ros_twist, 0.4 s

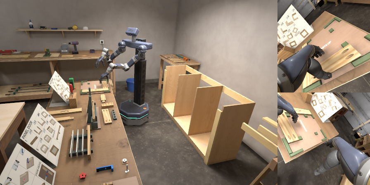R 462 -243 204, 0 0 -100, 100 0 0, 96, tips 15 -12 123, 21 106 124, 4 106 125, -13 107 122, -28 104 102. L 583 10 79, -2 0 -100, -85 53 1, 76, tips 15 -1 124, 21 -92 125, 4 -92 125, -13 -92 122, -27 -93 108. Base. Camera 1816 1818 924, -66 -62 -42, -70 72 3

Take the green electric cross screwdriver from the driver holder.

right_twist: {linear: {x: 0.000, y: 0.000, z: 0.000}, angular: {x: 0.00, y: 0.00, z: 0.00}}
right_gripper: {position: 0.096}
right_thumb: {thumb_x: 0.000, thumb_y: 0.000, thumb_z: 0.000}
right_index: {index_x: 0.000, index_y: 0.000, index_z: 0.000}
right_middle: {middle_x: 0.000, middle_y: 0.000, middle_z: 0.000}
right_ring: {ring_x: 0.000, ring_y: 0.000, ring_z: 0.000}
right_little: {little_x: 0.000, little_y: 0.000, little_z: 0.000}
left_twist: {linear: {x: 0.000, y: 0.000, z: 0.010}, angular: {x: 0.00, y: 0.00, z: 0.00}}
left_gripper: {position: 0.076}
left_thumb: {thumb_x: 0.000, thumb_y: 0.000, thumb_z: 0.000}
left_index: {index_x: 0.000, index_y: 0.000, index_z: 0.000}
left_middle: {middle_x: 0.000, middle_y: 0.000, middle_z: 0.000}
left_ring: {ring_x: 0.000, ring_y: 0.000, ring_z: 0.000}
left_little: {little_x: 0.000, little_y: 0.000, little_z: 0.000}
cmd_vel: {linear: {x: 0.000, y: 0.000}, angular: {z: 0.000}}
